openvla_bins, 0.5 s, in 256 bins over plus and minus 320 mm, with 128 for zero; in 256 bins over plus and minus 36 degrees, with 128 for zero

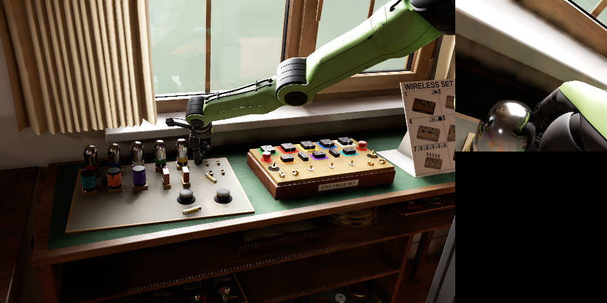R -94 22 1225, -3 90 43, 5 -43 90, 19, tips 15 29 124, 24 63 125, 6 63 125, -10 40 62. Base. Camera 569, 3 -90 -43

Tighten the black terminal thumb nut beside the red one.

128 124 126 130 131 126 9 128 129 128 128 128 128 128 128 127 128 128 127 128 128 128
